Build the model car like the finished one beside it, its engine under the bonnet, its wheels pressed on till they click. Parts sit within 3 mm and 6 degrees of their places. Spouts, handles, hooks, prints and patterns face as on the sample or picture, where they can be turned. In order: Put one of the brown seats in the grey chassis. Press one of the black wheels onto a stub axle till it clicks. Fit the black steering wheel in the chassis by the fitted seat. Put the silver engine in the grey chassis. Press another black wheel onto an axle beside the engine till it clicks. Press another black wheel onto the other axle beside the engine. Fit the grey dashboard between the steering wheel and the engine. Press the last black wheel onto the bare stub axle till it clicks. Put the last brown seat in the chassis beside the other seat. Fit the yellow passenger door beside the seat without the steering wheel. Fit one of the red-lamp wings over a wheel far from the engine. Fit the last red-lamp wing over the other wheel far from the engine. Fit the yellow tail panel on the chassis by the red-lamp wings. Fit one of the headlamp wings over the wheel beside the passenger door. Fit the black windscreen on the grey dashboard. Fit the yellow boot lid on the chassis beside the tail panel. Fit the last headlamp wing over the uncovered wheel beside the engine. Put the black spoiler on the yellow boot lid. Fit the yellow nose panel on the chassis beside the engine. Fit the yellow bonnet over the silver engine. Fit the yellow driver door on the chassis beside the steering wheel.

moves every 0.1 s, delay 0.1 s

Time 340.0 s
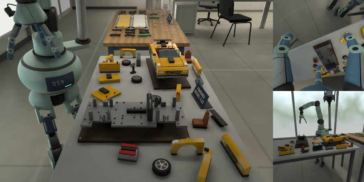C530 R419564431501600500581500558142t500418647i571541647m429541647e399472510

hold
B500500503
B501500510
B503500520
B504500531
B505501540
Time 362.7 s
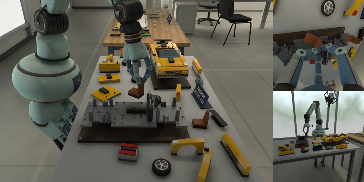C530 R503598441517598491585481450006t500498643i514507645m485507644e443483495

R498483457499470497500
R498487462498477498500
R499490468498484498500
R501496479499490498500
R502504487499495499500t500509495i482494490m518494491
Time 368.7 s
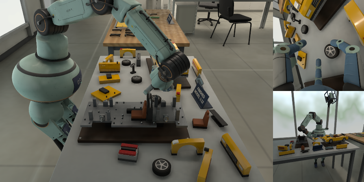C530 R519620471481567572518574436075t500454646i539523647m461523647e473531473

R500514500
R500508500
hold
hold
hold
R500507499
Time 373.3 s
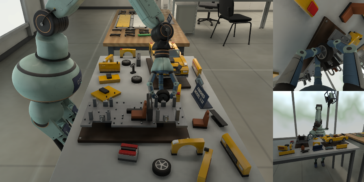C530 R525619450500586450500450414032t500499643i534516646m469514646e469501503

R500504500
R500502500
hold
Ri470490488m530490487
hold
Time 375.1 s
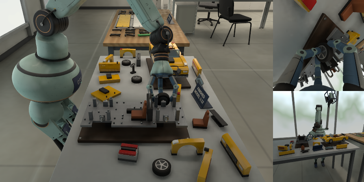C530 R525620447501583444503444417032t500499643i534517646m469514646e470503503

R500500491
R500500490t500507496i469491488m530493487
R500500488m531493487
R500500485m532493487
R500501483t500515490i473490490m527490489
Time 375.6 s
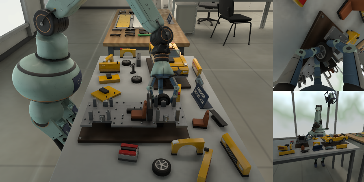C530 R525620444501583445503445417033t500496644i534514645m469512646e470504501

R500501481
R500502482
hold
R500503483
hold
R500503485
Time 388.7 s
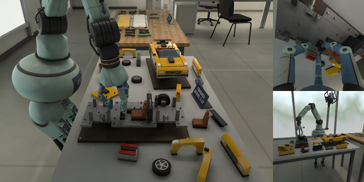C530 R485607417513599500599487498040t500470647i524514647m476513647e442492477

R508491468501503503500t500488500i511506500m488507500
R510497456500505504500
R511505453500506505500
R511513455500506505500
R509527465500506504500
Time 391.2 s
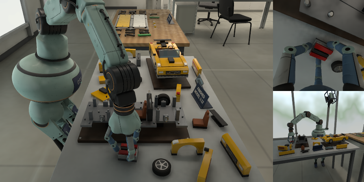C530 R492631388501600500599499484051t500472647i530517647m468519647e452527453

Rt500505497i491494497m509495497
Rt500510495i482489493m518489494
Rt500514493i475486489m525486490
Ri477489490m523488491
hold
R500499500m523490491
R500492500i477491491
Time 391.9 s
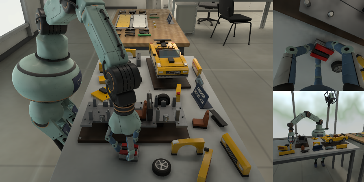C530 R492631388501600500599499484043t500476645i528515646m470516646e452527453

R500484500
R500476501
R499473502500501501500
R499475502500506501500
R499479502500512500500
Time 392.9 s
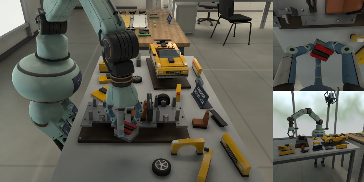C530 R490609391500600500580499440043t500477645i528515646m470516646e448513460

R492482515501546499500
R491486517501546499500
R490489518500546500500
R489493519500546501500i475492490
R489496520501546500500
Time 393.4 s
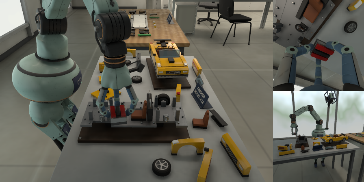C530 R485600399501600500505500400043t500477645i528515646m470517646e444501468

R489498520501547500500
R488499521500547500500
R487500523500547500500
R487500524500546500500
R487501523501543500500t500512495m524491491
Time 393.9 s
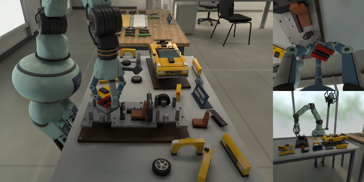C530 R479599411501600500427501432043t500478645i528516646m470517646e441492476

R487502523501539500500
R488502521500532501500
R490504518500525501500
R493506513501516500500
R496509508501508500500
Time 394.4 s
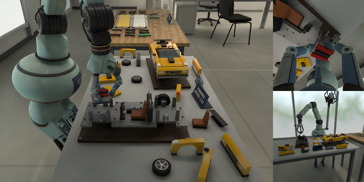C530 R472600422501600499400501492043t500478645i528516646m470517646e437486483

R498518504500504500500t500511495i474492489m525492490
R500525501
R500522500
R500515500t500510496i476492490
R500507500
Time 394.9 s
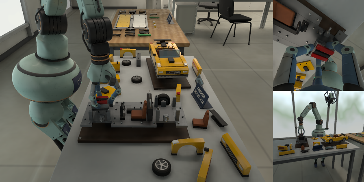C530 R471610425501600500400501500043t500478645i528517646m470518646e439488481

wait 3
Ri475492489
hold
hold
R502501499500501502500
R503502499500502504500
R503502499501501503500t500509496i475492490m525492490
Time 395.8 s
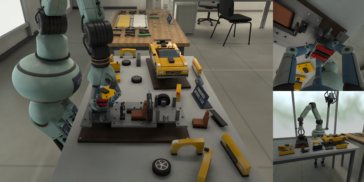C530 R471612424500600500400500501043t500478645i528517646m470518646e440490480

R502502499501501502500
R501502499
R501503500
R500504500
R500505500
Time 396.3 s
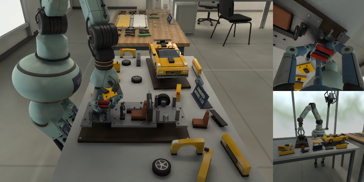C530 R472613424496600501400496502043t500478645i528516646m470518646e442491478

R500507500t500508497i475493490m526493490
R500508501
hold
R500505500
hold
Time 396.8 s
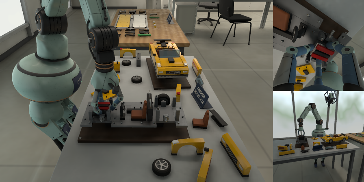C530 R472615424496600500400496502043t500478645i527517646m470518646e443492478

hold
R500503500t500504499i487496496m513496496
R500501500t500499500i499500500m501500500
R500500500500500500500t500498500i502501500m498501500
Rt500496500i504502500m497502500
Rt500488500i507503500m494503500
Rt500487501i508503501m492504501
Ri509503501m491504501
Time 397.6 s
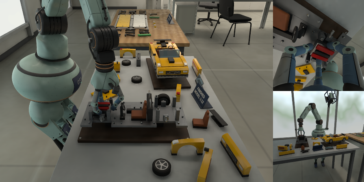C530 R472615424496600500400496503049t500473645i529518646m469519646e443492478

Ri511503501m490504501
Ri510502501m489503501
R500499500i507501500
R500493500i504500500
R500486500i501499500m498499500
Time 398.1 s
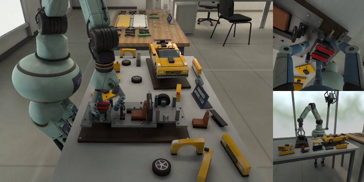C530 R472615424496600500400496502071t500463646i539522647m459524647e443492478

R500479500i496498500m504498500
R500476501i493497500m508496500
R501482503500498500500i493497500m510496500
R502490508500495500500t500491501i502502500m500501500
R505496517499488501500
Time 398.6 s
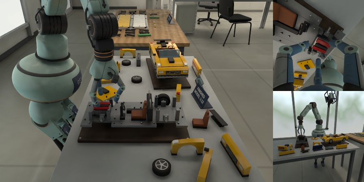C530 R472605425496600500400496501064t500463646i535520647m463521647e440488482

R508499525497480502500t500493500
R510502532496470502500
R510505536496462503500
R510506536495458505500
R510506534495457506500
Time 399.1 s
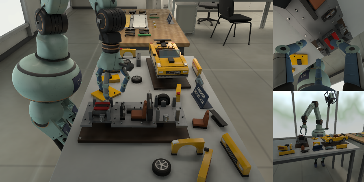C530 R476605439494600492410492458075t500454646i539523647m460523647e440483493

R509506532496456508500
R508506530496456509500
R508506528496457510500
R508505527497458512500
R508506527497458514500
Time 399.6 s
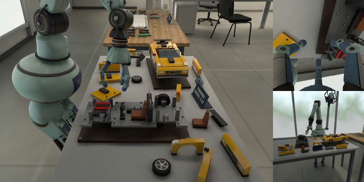C530 R481608455492597477472476407075t500454646i539523647m460523647e442481503

R508506526497458514500
R507506527497458515500
R507506526497459517500
R507506525498460518500
R508506525498460519500
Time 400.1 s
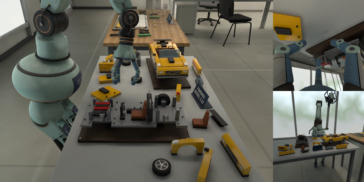C530 R485611469489592463553474419075t500454646i539523647m460523647e447482511

R507505526498460521500
R507506526498461522500
R508506526498462522500
R508506527499462524500
R508506527499464525500
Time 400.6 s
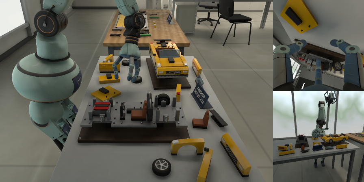C530 R489614483486585449598504480075t500454646i539523647m460523647e454486519

R507507527499465526500
R508507529499465527500
R509507531499465529500
R510508532499467529500
R510509533500469528500
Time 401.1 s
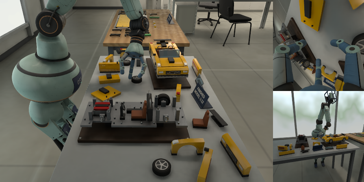C530 R493618498484576437575551542075t500454646i539523647m460523647e463493531

R509509532500474525500
R507509528500479521500
R506509523500485516500
R505508517500490511500
R503508510500495506500
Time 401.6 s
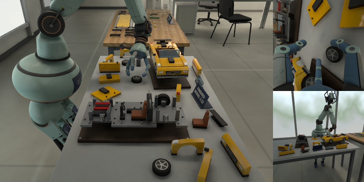C530 R497622514483568429523573565075t500454646i539523647m460523647e470503543

R501507504500498502500
R500505501
hold
hold
hold
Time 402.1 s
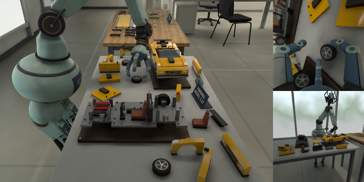C530 R498625517483567428515574566075t500454646i539523647m460523647e472506545

R501507500
R501513500t500505500i496498500m504497500
R501514500
R500511500t500505500i496498500m505497500
R499507500t500505500i496498500m505498500
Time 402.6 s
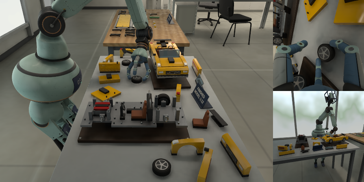C530 R499630517483567428516574565068t500458646i537521647m463521647e474509546

Rt500505500i496497500m505498500
Rt500501499i497499499m503499499
Rt500507498i489494497m511494497
Rt500514496i479489493m520489493
R500499500t500519494i473485489m527485489
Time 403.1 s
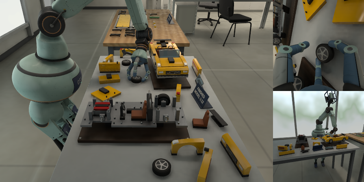C530 R498631517483567428516574566058t500465645i534518646m467518646e475510546

R500493500t500513496i475489491m525489490
R500485500t500497504i500506501m501506501
R500476499t500494506
R500470498t500496505
R499468495502500500500t500502501
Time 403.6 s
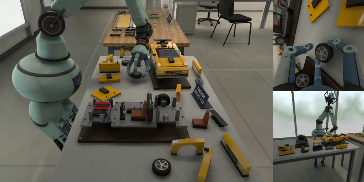C530 R498623517483568428516574566053t500474646i535518646m466517647e472506545

R498468492504499501500t500505500i499501500m501501500
R496461483507499501500t500505500i499501500
R493456472510500500500t500505500
R490460459514500500500t500505500
R488468448517499500500t500505500i499500500m501500500
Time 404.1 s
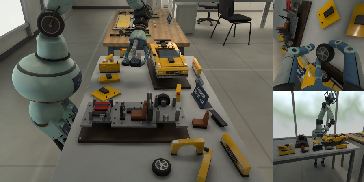C530 R496603507484577438515564575050t500480647i535520647m466519647e457489535

R486481442518498499500t500505500
R485491440519498499500t500505500
R486496439520498499500t500505500
R486498439521497499500t500505500i499500500
R486499438521497498500t500505500
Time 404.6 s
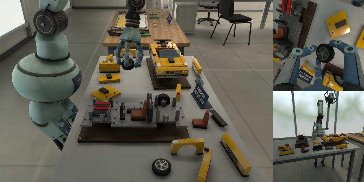C530 R490596480486593466513536592046t500487647i536520647m466519647e438477517

R486499439521497497500t500505500
R485500439522497497500t500505500
R485500437522497497500t500501499i498499499m502499499
R485501435521496496500t500505497i491495498m509495498
R485501437520496496500t500511493i481490495m519490494
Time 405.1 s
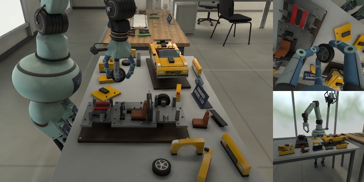C530 R481596443493599510509491599041t500494646i535520647m466519647e440482495

R485502438519497496500t500517489i472485490m528485489
R485504437518498496500t500515490i472486489m529486488
R485508440516498497500t500511492i472487488m528488488
R486514445514498497500m528489488
R489520456510499497500i472489489
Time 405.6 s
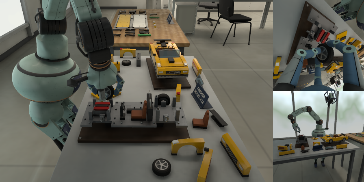C530 R473598411499590543502457590032t500500642i533516646m468515646e441505461

R493524470507499498500
R496526482t500511493
R499526492502500500500
R500528497
R500530499t500510493i471490489m529490488
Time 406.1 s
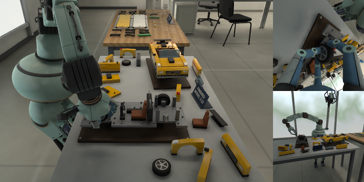C530 R470611399500585552500448585032t500499643i533515646m468514646e439531444

R500524500
R500515501
R501506500
hold
Ri471491489m529491488
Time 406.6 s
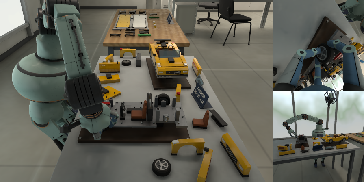C530 R471620399500586552500448586032t500500642i533516646m468515646e440537442

hold
hold
Rt500509494i470491488
Rm530491488
Rt500508495
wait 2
R500502502503500499500
R500503504506499499500m530491487
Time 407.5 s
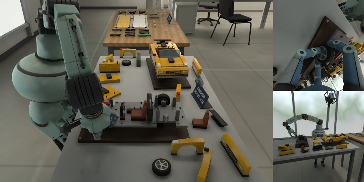C530 R471620399501585552500448585032t500499643i533516646m468515646e440537442

R499503504505499500500i469491488
R500501505t500508495m531491487
R500500506
R500500507
R500500507t500507496i470492488m530492488
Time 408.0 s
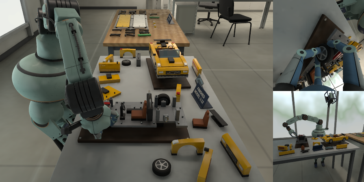C530 R470621401500583556499444583032t500499643i533516646m468514646e440539442

R500501510
R500501513m530494488
R501501515i470491488m530497489
R501501516t500515490i474488489m526494491
R501502518
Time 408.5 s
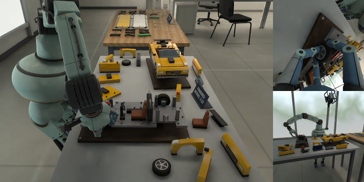C530 R470620404501583555499445583032t500495645i532514645m468507643e440533443

R501503521
R501503523
R501504522
hold
hold
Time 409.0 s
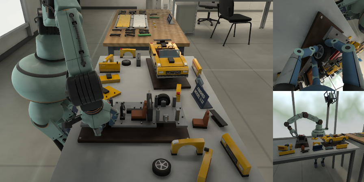C530 R470620405501584554499446584034t500491646i533509645m468503643e440529445

R501505516
R501505511
R501505506
R501504501
R501504498
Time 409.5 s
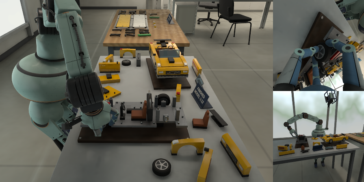C530 R470620404501583555499445583033t500494644i533512645m468505643e440532444

R501503496
R501502494t500514491i474488489m525494491
R501501493t500512493i472485488m525492491
R500501493t500510494i473485489m528489489
R500501494
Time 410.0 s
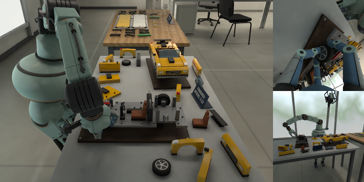C530 R470621401500583556499444583031t500499643i533516646m468511645e440539442

R500500497
Ri472488488
hold
hold
hold
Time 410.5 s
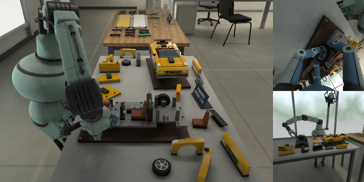C530 R470621400500582557499443582032t500498643i533515646m468510645e439541441

hold
hold
R501499501497499499500
R501498502495497498500m528489487
R500498502495496498500
R500499502495497498500
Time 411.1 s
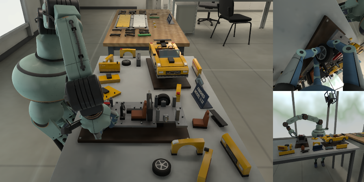C530 R471620400501585553495447585032t500498643i533515646m468510645e440537442

R500499502
R500499503
R500500504
R500500506
R500500506t500510494m528490488
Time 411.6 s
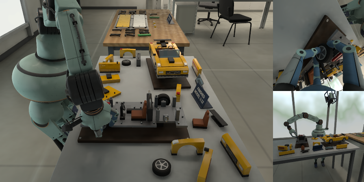C530 R471620402501587550493450587031t500498643i532515646m468509644e440531444

R500500507i474490490
R500500507
R500501507t500512493i473493491
hold
Ri472496491m528489487
